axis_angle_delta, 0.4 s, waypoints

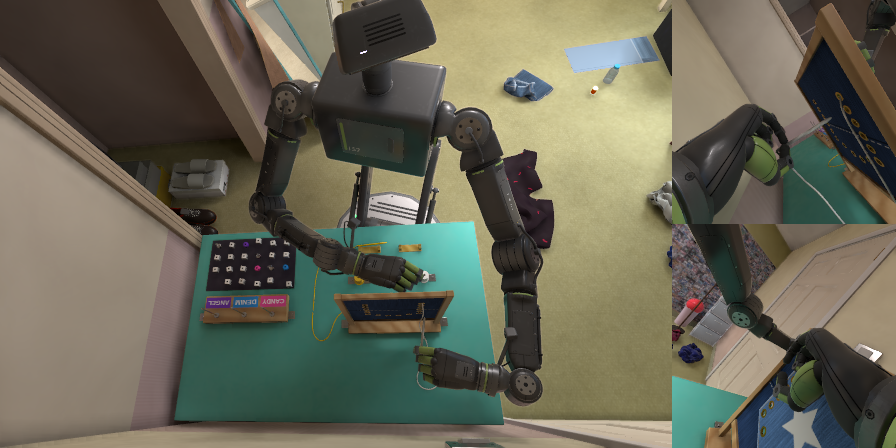R 376 182 253, 7 72 -70, -5 70 71, 6, tips 17 32 106, 18 62 108, 7 43 74, -10 40 66, -22 39 59. L 536 227 241, -2 -75 -66, -9 66 -74, 0, tips 18 -37 106, 20 -52 108, 7 -45 63, -10 -43 56, -22 -42 50. Base. Camera 642 204 1206, -35 -25 -91, -30 94 -14

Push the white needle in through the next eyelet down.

right position: 0.0 0.0 0.0; rotation: 0.72 0.63 -0.28 0.1; gripper: 0.6; thumb: 0.0 0.0 0.0; index: 0.0 0.0 0.0; middle: 0.0 0.0 0.0; ring: 0.0 0.0 -0.1; little: 0.1 0.0 -0.1
left position: -3.2 -1.2 0.1; rotation: 0.07 -0.84 0.54 4.2; thumb: 0.3 -0.8 -0.4; index: 0.1 1.0 -0.7; middle: 0.0 0.0 0.0; ring: 0.0 0.0 0.0; little: 0.1 0.0 0.0
base: 0.0 0.0 0.0
